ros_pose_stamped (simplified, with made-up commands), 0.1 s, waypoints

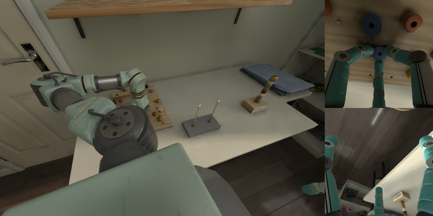R 451 -34 227, 0 0 -100, 0 100 0, 142, tips 0 -82 147, 71 41 147, -71 41 147. L 121 534 25, 0 -1 -100, 84 55 -1, 24, tips 0 20 146, 17 -10 147, -18 -10 146. Base. Head 67 46. Camera 54 77 551, 27 64 -72, 92 -38 0
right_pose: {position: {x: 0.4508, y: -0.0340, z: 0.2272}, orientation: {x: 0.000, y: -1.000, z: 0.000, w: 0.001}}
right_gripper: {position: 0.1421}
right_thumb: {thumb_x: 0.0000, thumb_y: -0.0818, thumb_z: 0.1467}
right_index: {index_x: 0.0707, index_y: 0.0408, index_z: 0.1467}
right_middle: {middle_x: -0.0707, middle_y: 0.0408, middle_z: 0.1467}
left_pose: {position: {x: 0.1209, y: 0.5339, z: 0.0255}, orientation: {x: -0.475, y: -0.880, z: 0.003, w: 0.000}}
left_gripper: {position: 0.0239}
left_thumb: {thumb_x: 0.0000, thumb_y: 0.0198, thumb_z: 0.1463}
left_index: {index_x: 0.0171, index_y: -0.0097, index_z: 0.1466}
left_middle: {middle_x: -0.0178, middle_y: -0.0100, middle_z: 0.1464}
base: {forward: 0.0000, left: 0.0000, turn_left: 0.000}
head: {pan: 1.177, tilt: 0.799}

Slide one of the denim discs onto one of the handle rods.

right_pose: {position: {x: 0.4510, y: -0.0336, z: 0.2268}, orientation: {x: 0.000, y: -1.000, z: 0.000, w: 0.001}}
left_pose: {position: {x: 0.1213, y: 0.5339, z: 0.0339}, orientation: {x: -0.475, y: -0.880, z: 0.003, w: 0.000}}
left_gripper: {position: 0.0030}
left_thumb: {thumb_x: 0.0000, thumb_y: 0.0171, thumb_z: 0.1441}
left_index: {index_x: 0.0118, index_y: -0.0062, index_z: 0.1431}
left_middle: {middle_x: -0.0122, middle_y: -0.0074, middle_z: 0.1430}
base: {forward: 0.0005, left: 0.0003, turn_left: 0.000}
head: {pan: 1.159, tilt: 0.799}
